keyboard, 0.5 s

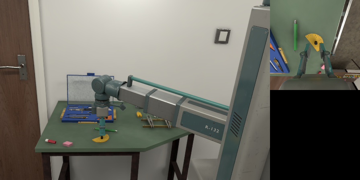R -117 583 961, 0 100 1, 17 0 -99, 28. Camera 630, 2 36 93, 100 -6 0

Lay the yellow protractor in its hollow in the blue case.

> d1 f2 s1
